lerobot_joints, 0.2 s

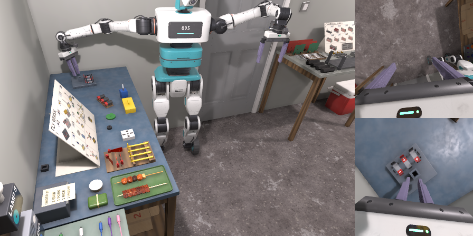R joints 105 134 -105 52 -88 89 -140, -88 -725 72, 11 18 -98, 86 -52 0, 28. L joints 6 109 6 104 111 -97 16, 350 472 325, 0 0 -100, 0 -100 0, 128. Torso joints 393. Base. Camera 1546 -319 871, -78 17 -60, 18 98 5
{"right_j1.pos": 105.4, "right_j2.pos": 134.3, "right_j3.pos": -105.3, "right_j4.pos": 51.8, "right_j5.pos": -88.2, "right_j6.pos": 89.4, "right_j7.pos": -140.3, "right_grip.pos": 22, "left_j1.pos": 6.3, "left_j2.pos": 108.9, "left_j3.pos": 5.8, "left_j4.pos": 104.4, "left_j5.pos": 111.4, "left_j6.pos": -96.7, "left_j7.pos": 15.7, "left_grip.pos": 100, "t1.pos": 392.5, "forward.pos": 0.0, "left.pos": 0.0, "turn_left.pos": 0.0}

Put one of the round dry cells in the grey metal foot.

{"right_j1.pos": 105.9, "right_j2.pos": 134.2, "right_j3.pos": -105.9, "right_j4.pos": 51.4, "right_j5.pos": -88.3, "right_j6.pos": 89.1, "right_j7.pos": -140.4, "right_grip.pos": 22, "left_j1.pos": 6.3, "left_j2.pos": 108.9, "left_j3.pos": 5.8, "left_j4.pos": 104.4, "left_j5.pos": 111.4, "left_j6.pos": -96.7, "left_j7.pos": 15.7, "left_grip.pos": 100, "t1.pos": 392.5, "forward.pos": 0.0, "left.pos": 0.0, "turn_left.pos": 0.0}
